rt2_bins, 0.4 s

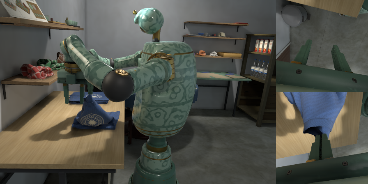R 401 -108 1059, 0 18 -98, -100 1 0, 3. L 399 292 1136, 0 0 -100, -100 1 0, 47. Base. Camera 205 1100 1397, -7 -96 -26, -100 6 5

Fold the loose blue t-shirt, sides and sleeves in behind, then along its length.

0 129 162 108 134 129 128 244 128 128 128 128 128 128 147 128 128 128
